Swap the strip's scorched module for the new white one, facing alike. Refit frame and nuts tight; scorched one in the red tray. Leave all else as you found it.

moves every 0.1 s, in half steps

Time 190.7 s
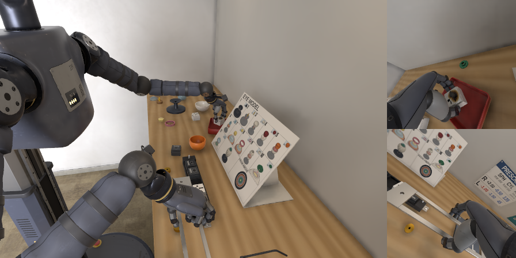C529 R493616343500600500598500519052t515513624i523581625m507581626r490543556l478542551e417591280 L533635522501600500432501427038t515481624i524428625m506427625r490458556l478458551e434581505

L498536500
L498530500
L500518500
L500510500t502479495i499512497m500510497r500499500
L500504500t500493499i500504499m500504499
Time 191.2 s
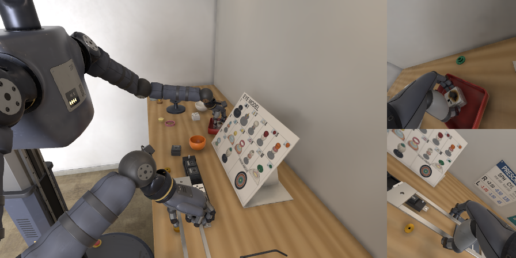C529 R493616343500600500598500519052t515513624i523581625m507581626r490543556l478542551e417591280 L533642522500600500432501427038t515481624i524428625m506427625r490458556l478458551e435583502

Lt500501500i500499500m500499500r500501500
L500502500t500502500i500497500m500498500r500501500
L500502500t500502500i500496500m500497500
Lt500503500i500496500m500496500
Lt501505500i500494500m500494500r500500503l500502504
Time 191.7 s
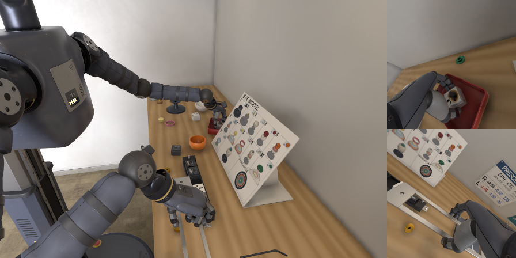C529 R493616343500600500598500519052t515513624i523581625m507581626r490543556l478542551e417591280 L533643522501600500432501427046t514484624i524424625m507424625r490458556l478458551e435583502

Lt501503500r500501503l500501503
Lr500501507l501502506
Ll501501504
L500498500l500500503
L500494500r500500502l500500502
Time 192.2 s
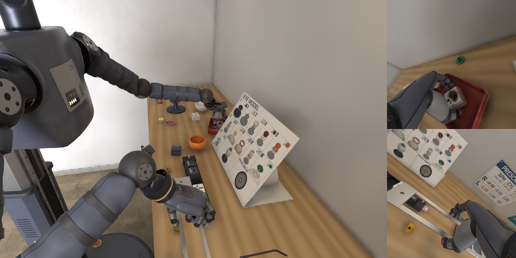C529 R493616343500600500598500519052t515513624i523581625m507581626r490543556l478542551e417591280 L533643522501600500432501427053t515487624i524419625m507419625r490459563l478461557e435583502

L500486500r500500502
L500478500r500500502e498488512
L498468500l501500501
L497460504500502500500
L491456507502506498500
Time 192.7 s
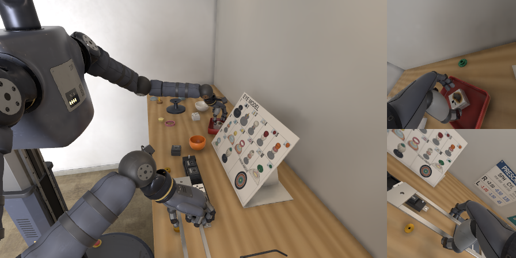C529 R493616343500600500598500519052t515513624i523581625m507581626r490543556l478542551e417591280 L533636522501600501431501427053t515487624i524419625m507419625r490459566l479461559e434581505

L481452517505510495500t500503500i499497500m500496500
L462456535510518489500
L446458550514526486500m500497500
L434468563514532486500i500499500
L429480568512536490500
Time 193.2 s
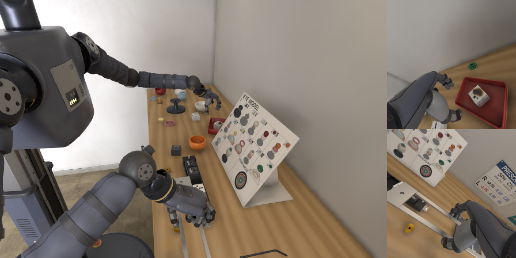C529 R493616343500600500598500519052t515513624i523581625m507581626r490543556l478542551e417591280 L522625533511599510420515442059t515490624i523416625m507416625r490459566l479461559e416573519

L428496570504538499500
L430510570496538510500
L439522569492534515500
L448526563489528519500
L460530546489522517500
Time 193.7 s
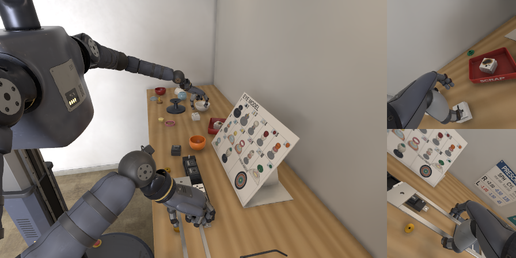C529 R493616343500600500598500519052t515513624i523581625m507581626r490543556l478542551e417591280 L504628551506600504405507471059t515490624i523416625m507416625r490459566l479461559e404555528

Rt502524496m499487497 L471534532492516511500
L483530516495510505500
L493520505
L498512498
hold
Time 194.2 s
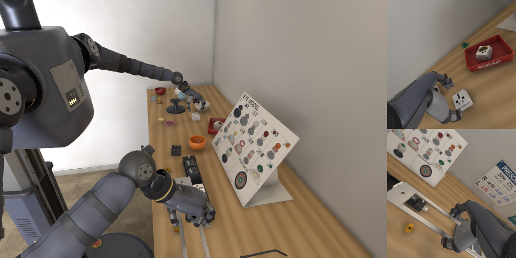C529 R493616343500600500598500519052t516513624i523581625m506581626r490543556l478542551e417591280 L500634555501600500402501478059t515490624i523416625m507416625r490459566l479461559e406559527

hold
hold
L500506498
L501512496
L503520496500498500500
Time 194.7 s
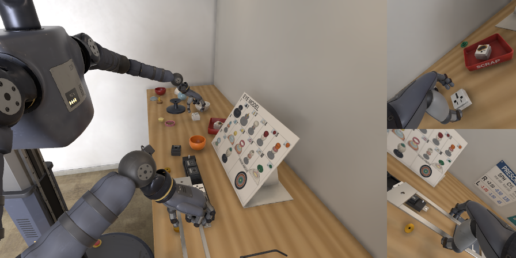C529 R493616343500600500598500519052t516513624i523581625m506581626r490543556l478542551e417591280 L500636555501600500402501478059t515490624i523416625m507416625r490459566l479461559e406560527

L503526496
L501528496
L500526498t500496500i500504500m500504500
L498520500t500488500i500512500m500512500
L500512502t500488500i500512500m500512500
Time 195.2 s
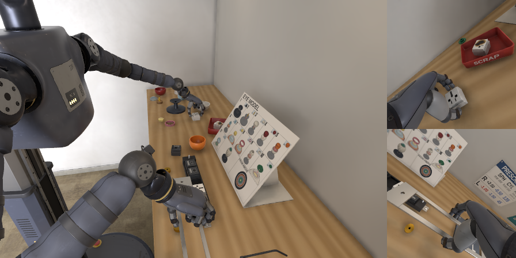C529 R493616343500600500598500519052t516513624i523581625m506581626r490543556l478542551e417591280 L500643555501600500403500477045t515483625i524424625m507423626r490459566l479461559e408564525

L500506500t500489500i500512500m500512500
Rt500524496 Lt500501500i500502500m500502500
Lt501489498i499504499m499504498r500500499l500500499
Lt502477495i499508498m499508497r500500497l500500497
Lt503470492i499512497m499512496
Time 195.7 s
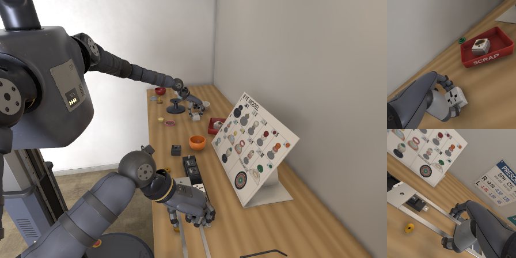C529 R493616343500600500598500519053t515513624i523581625m506581626r490543556l478542551e417591280 L501643554501600500403501478039t515481624i523427625m506427625r490459564l479461557e408565524

Lt503472492i499513497m500512496r500500497
L500498500t503471491i499516496m500515495r500500497l501499498
L500494500t502471492l501499498
L500482500r500500497l501499498
L500474500l500500498
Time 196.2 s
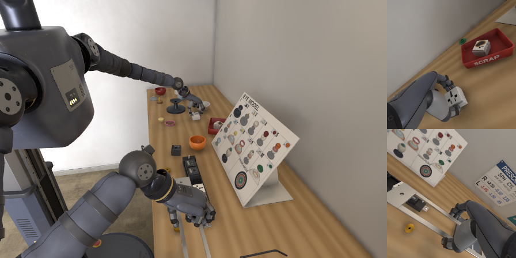C529 R493616343500600500598500519053t515513624i523581625m506581626r490543556l478542551e417591280 L501641554501600500403501477038t515480624i524427625m507427625r490459560l479460554e407563525

L500472500r500499497l500500498
L500476500
Lr500499498l500499498
L500496500
hold
Lt503471492r499499499l500499499
L498498500
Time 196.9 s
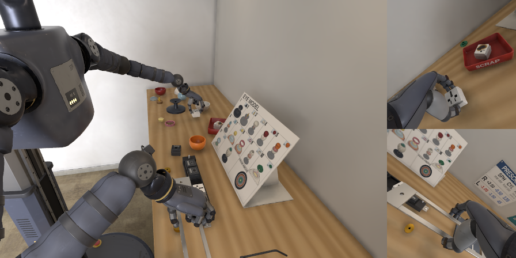C529 R493616343500600500598500519053t515513624i523581625m506581626r490543556l478542551e417591280 L501637554501600500403500477038t515480624i524427625m507427625r490458557l478459551e406561526

L498492500
L500482500
L501466496502500500500
L500454490
L498446475505500495500
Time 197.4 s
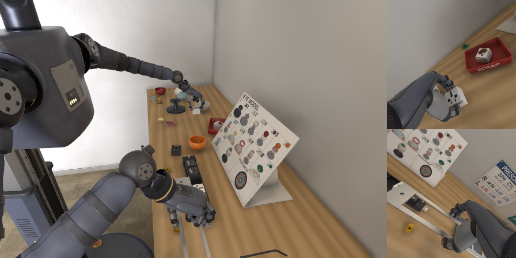C529 R493616343500600500598500519053t515513624i523581625m506581626r490543556l478542551e417591280 L501631553501600501403501477038t515480624i524427625m507427625r490458556l478458551e404556528

L496444459507500491500
L495454441512500488500
L495466428513500484500
L494480424511500481500
L495490428511500481500
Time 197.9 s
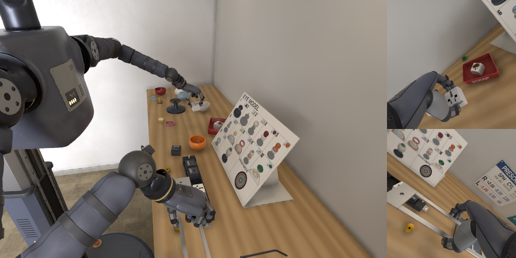C529 R493616343500600500598500519053t515513624i523581625m506581626r490543556l478542551e417591280 L500620538513598512404515478038t515480624i524427625m507427625r490458556l478458551e398540531

L495496428511502479500
L492498424514502478500e486516498
L487500413514500474500
L480502406513500470500t504471491r500499500
Rt502524496m500487497 L475500403513502470500
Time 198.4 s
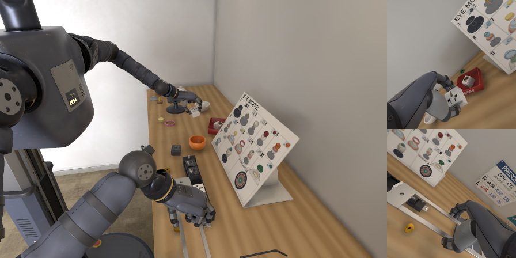C529 R493616343500600500598500519053t515513624i523581625m506581626r490543556l478542551e417591280 L497619516535591523410539482038t515480624i524427625m507427625r490458556l478458551e393547530

L464500407510502473500
L453500412505502479500
L444502416500504486500
L435502423497504491500e462520484
L432500429496502497500e465510489
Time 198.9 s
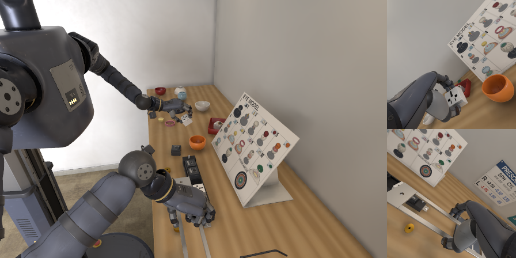C529 R493616343500600500598500519053t515513624i523581625m506581626r490543556l478542551e417591280 L484619493551583525418555486038t516480624i524427625m507427625r490457556l478458551e381561524

L438500432494502499500e468514487
L458502433492502501500e475530480
L487502429490504502500e488552472
L520500426488504502500e508574463
L547500422486504502500e529588454
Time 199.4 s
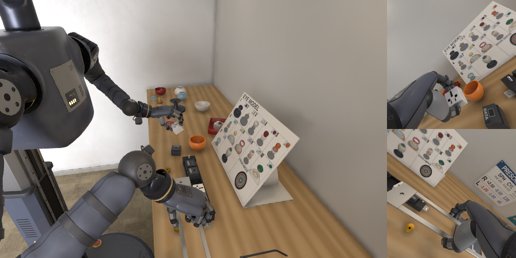C529 R493616343500600500598500519053t515513624i523581625m506581626r490543556l478542551e417591280 L477619474550585518417553483038t516480624i524427625m507427625r490457556l478458551e376573518

L563498421484504501500e546590449
L567498419484506501500e557584444
L567500419484506501500e564574443
L567500421484504501500e570566440
L565498423487504508500
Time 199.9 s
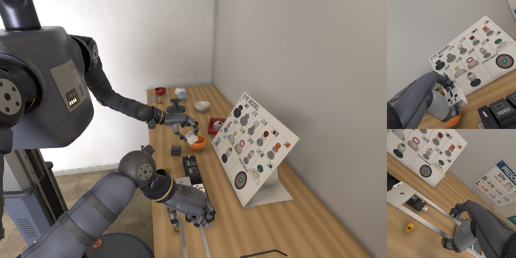C529 R493616343500600500598500519053t515513624i523581625m506581626r490543556l478542551e417591280 L495619451549587503415549479038t516480624i524427625m507427625r490457556l478458551e392595502

L563498423488504514500
L555498420491502521500
L542498415493502529500
L524498413497502534500e595520422
L506500410500502536500
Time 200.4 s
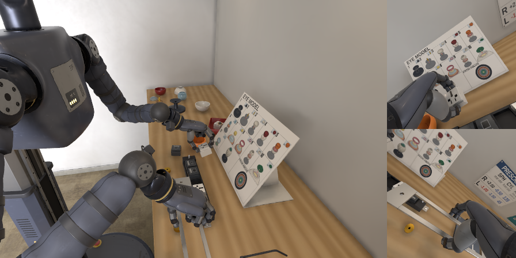C529 R493616343500600500598500519053t515513624i523581625m506581626r490543556l478542551e417591280 L506619428529596495406527478038t516480624i524427625m507427625r490457556l478458551e416605482

L489510413503502535500
L476520419505502531500e546508426
R498498500 L470530435506500525500t502471492i498516496m499514496e532502448
L471536453503500517500e513502466
L478538470502500510500e499506480
